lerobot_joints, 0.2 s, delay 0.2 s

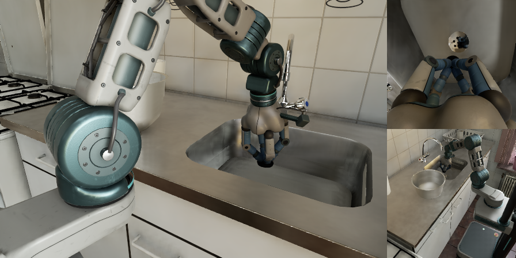R joints 12 9 19 108 -2 38 -140, 630 -183 112, 24 -7 -97, -48 86 -18, 6, tips 0 -12 157, 12 0 157, 0 13 157, -13 0 158. Torso joints 540. Camera 1 -347 431, 79 49 -37, 53 -85 1
{"j1.pos": 12.1, "j2.pos": 9.0, "j3.pos": 19.1, "j4.pos": 108.4, "j5.pos": -1.5, "j6.pos": 38.2, "j7.pos": -140.1, "grip.pos": 4, "thumb_x.pos": 0.0, "thumb_y.pos": -11.6, "thumb_z.pos": 157.4, "index_x.pos": 12.0, "index_y.pos": 0.0, "index_z.pos": 157.0, "middle_x.pos": 0.0, "middle_y.pos": 13.5, "middle_z.pos": 157.3, "ring_x.pos": -13.1, "ring_y.pos": 0.0, "ring_z.pos": 157.5, "t1.pos": 539.8}

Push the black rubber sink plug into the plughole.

{"j1.pos": 15.0, "j2.pos": 9.8, "j3.pos": 24.3, "j4.pos": 109.5, "j5.pos": -3.6, "j6.pos": 31.9, "j7.pos": -142.6, "grip.pos": 0, "thumb_x.pos": 0.0, "thumb_y.pos": -0.6, "thumb_z.pos": 151.4, "index_x.pos": -4.0, "index_y.pos": 2.0, "index_z.pos": 148.0, "middle_x.pos": 2.0, "middle_y.pos": -5.5, "middle_z.pos": 146.4, "ring_x.pos": 6.9, "ring_y.pos": 2.0, "ring_z.pos": 145.6, "t1.pos": 539.9}
